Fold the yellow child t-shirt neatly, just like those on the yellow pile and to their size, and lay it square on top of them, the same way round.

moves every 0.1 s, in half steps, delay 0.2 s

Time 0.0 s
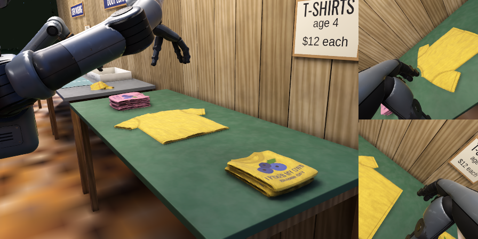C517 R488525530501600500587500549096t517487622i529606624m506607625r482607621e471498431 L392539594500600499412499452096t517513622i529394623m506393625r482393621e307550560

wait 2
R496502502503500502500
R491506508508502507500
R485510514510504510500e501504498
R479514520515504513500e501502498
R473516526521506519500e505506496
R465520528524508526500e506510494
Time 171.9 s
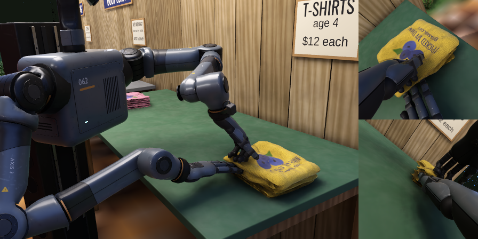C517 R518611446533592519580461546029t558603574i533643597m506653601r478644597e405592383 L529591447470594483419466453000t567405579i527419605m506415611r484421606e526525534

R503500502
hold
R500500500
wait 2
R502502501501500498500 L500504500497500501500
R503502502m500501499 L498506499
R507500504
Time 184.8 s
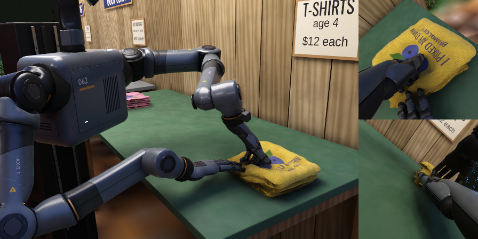C517 R520612451535592520580460546029t558603574i533643597m506654600r478644597e408593385 L539598452471594482419466453000t567405579i527419605m506415611r484421606e524527539

Rm500498503
hold
R500504500
R500506500m500497503
hold
R502506501
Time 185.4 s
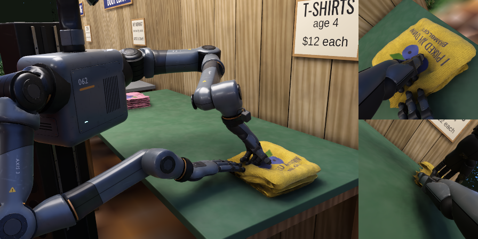C517 R520612451535592520580460546029t558603574i533643597m506654601r478644597e408593385 L539598452471594482419466453000t567405579i527419605m506415611r484421606e524527539

R502506501499500502500
R500506500
R500508500m500497503r500499501
hold
R500506500r500499502
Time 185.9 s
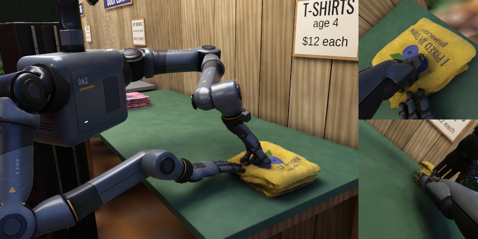C517 R520613451535591520579459546029t558603574i533643597m506653601r478645596e408593386 L539598452471594482419466453000t567405579i527419605m506415611r484421606e524527539

R500506500
R500508500m500497504
Lm500499500
Rm500496505
R502508501
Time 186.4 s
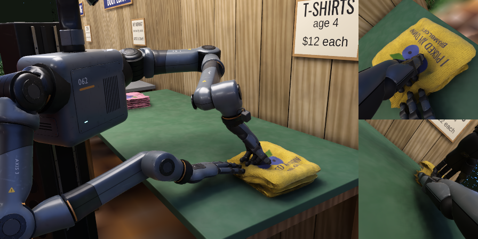C517 R520614451536591520579459546029t558603574i533643597m506654600r478645597e407594386 L539598452471594482419466453000t567405579i527419605m506416611r484421606e524527539

Rm500495505
hold
Rm500495505
Rr500498501
hold
R500500500m500495506 L500494500
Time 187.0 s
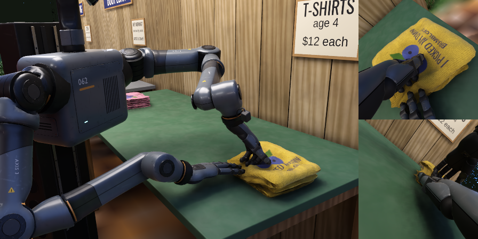C517 R520614451536591520579459545029t558603574i533643597m506653601r478645597e407594386 L539598452471594482419466453000t567405579i527419605m506415611r484421606e524527539

R500488500499500506500 L501480498m500500501
R502476501 L503470499500502500500
R502470501499500506500 L503466499
R500470500497500505500 L502466501
R496472495m500499501r500501500 L503466502502500501500m500500499
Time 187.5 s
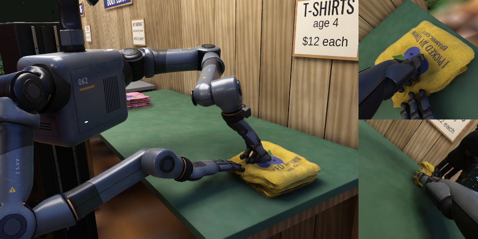C517 R520611451535592520580460546028t558603574i533643597m506651604r478643597e408593385 L539594452470594483419466453000t567405579i527419605m506415611r484421606e524525539

R492474493m500501499 L505466503
R492474491m500503497 L505466503501500498500
R492474491m500504496 L507468504
R492474491 L507466504501500498500
R492478491 L510468506501500498500
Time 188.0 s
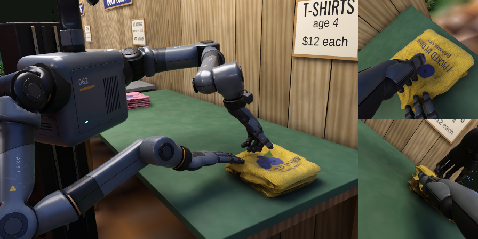C517 R519604449532593519581462546027t558603574i533643597m506650605r478644597e410591383 L540585453471594483418466453000t567405579i527419605m506415611r484421606e524521540

R489482487498500503500m500500499 L519472511502500497500
R487484486m500500499 L526472515502500497500
R487482486498500503500m500500499 L528472516502500497500e495480509
R490488490498500503500 L520480514502500497500
R494494494 L509490505
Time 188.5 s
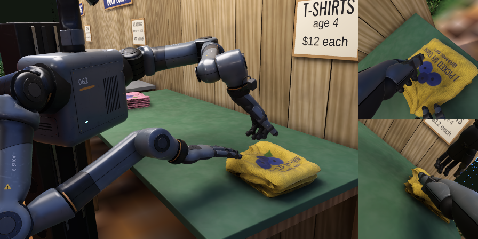C517 R516598446531593518581464546028t558603574i533643597m506653602r478644597e410589379 L545577455473595484418469453000t567405579i527419605m506415611r484421606e523518542

R499500497 L502498501
hold
hold
R512498507 L517504514502500497500
R524494514 L535506527503500495500
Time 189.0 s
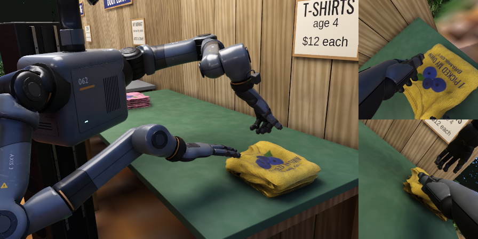C517 R514597445530594517582466547029t558603574i533643597m506653601r478644597e409588378 L547574457474596485417470453000t567405579i527419605m506415611r484421606e523516542

R532494516 L543508534504500493500
R531494518501498498500 L543508534504500493500
R529494517 L542506531504500493500
R529494517501500498500 L540508530504498493500
R533496519 L536512530504498493500
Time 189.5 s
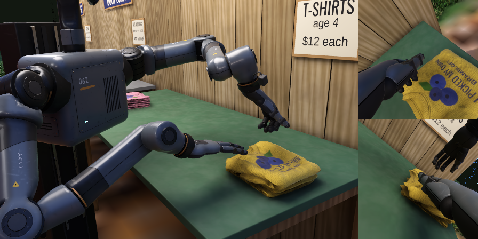C517 R520595448530594517581465547029t558603574i533643597m506653601r478644597e416588380 L556576463479597488416475452000t567405579i527419605m506415611r484421606e521516546

R537498519 L534516529504500493500
R536500521 L533518526503500495500
R535500520 L532520525503500495500
R535500520 L532518525504500493500
R535500520 L532518525504500493500
